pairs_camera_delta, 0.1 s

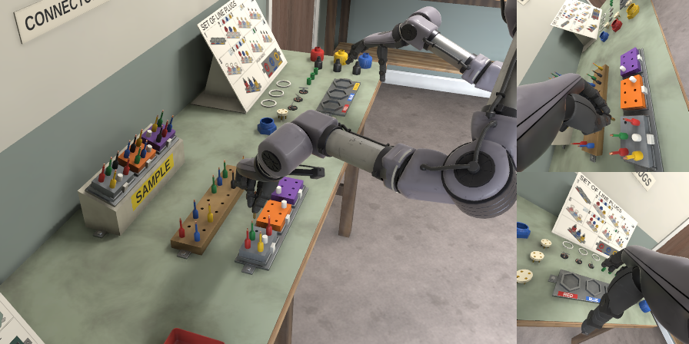R 322 -309 1604, -19 74 65, -74 -54 40, 96, tips 15 -12 123, 26 105 124, 5 106 125, -16 106 122, -40 102 103. L -4 68 1123, -22 83 51, 20 55 -81, 2, tips 15 -40 124, 21 -58 125, 5 -57 125, -12 -42 56, -28 -40 51. Base. Camera 786, 0 -83 -56

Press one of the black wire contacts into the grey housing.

R: position x=+0 y=-1 z=+1 rotation rx=+0.1 ry=+0.1 rz=+0.0 | L: position x=+4 y=+14 z=+7 rotation rx=+0.4 ry=+1.3 rz=-0.1 grip=-2 thumb thumb_x=+5 thumb_y=-33 thumb_z=-18 index index_x=-2 index_y=+20 index_z=-9 middle middle_x=+0 middle_y=+18 middle_z=-10 ring ring_x=+0 ring_y=-1 ring_z=-1 little little_x=+0 little_y=+0 little_z=+0 | base forward=+0 left=+0 turn_left=+0.0
